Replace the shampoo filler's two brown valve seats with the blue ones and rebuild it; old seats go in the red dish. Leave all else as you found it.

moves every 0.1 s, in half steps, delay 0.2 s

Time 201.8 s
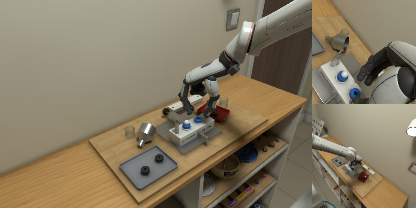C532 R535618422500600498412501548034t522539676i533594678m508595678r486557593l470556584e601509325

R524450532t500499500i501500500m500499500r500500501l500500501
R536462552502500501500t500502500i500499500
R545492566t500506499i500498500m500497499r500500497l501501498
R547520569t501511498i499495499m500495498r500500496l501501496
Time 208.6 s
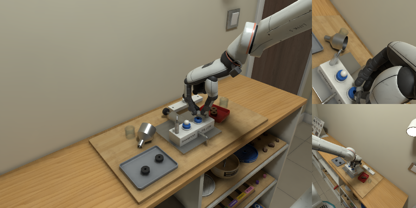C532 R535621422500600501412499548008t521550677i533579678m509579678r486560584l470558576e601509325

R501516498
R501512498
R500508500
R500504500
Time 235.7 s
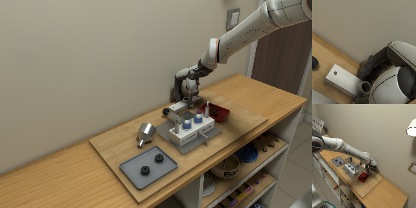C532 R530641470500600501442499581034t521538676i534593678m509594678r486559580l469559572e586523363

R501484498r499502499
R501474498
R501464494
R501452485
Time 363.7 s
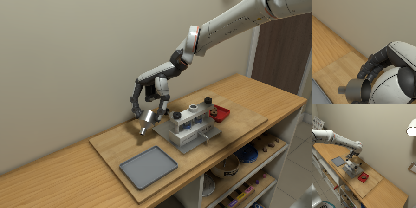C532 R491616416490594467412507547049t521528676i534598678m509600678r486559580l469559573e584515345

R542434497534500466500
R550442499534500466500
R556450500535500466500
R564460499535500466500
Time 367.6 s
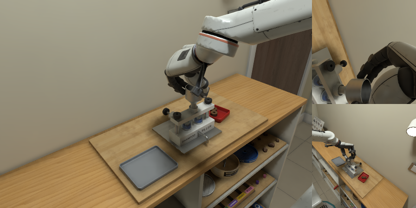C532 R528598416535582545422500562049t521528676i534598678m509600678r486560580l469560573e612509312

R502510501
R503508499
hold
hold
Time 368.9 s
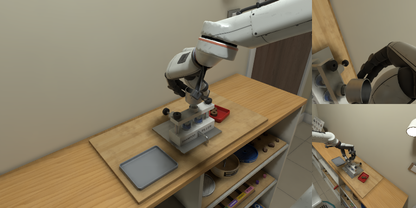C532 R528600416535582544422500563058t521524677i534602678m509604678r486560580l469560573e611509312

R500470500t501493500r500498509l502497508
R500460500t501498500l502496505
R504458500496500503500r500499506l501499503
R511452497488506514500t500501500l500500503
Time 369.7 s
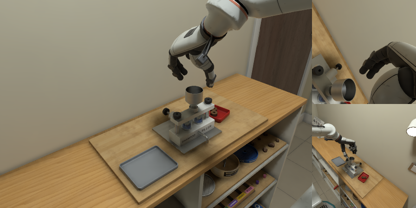C532 R530583414523593528428496570081t521515677i534617678m509618678r486557593l469556584e617510305

R525452486469518529500
R519470489477514519500
R513486493486508511500
R506494496491504504500
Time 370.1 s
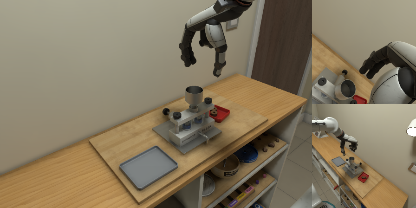C532 R535572409501600504440498580081t521515677i534617678m509618678r486557594l470555585e617512299

hold
R502500501
hold
hold
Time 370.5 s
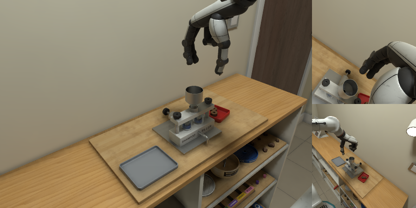C532 R535572409500600501441499580081t521515677i534617678m509618678r486557594l470555585e617512299

hold
hold
hold
hold
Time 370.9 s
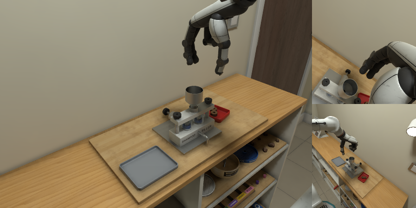C532 R535572409500600501441499580081t521515677i534617678m509618678r486557594l470555585e617511299

hold
hold
hold
hold
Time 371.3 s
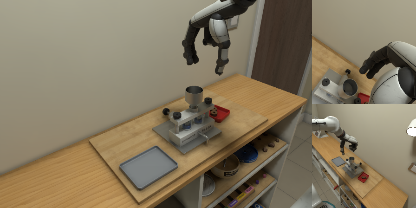C532 R535572409500600501441499580081t521515677i534617678m509618678r486557594l470555585e617511299

done
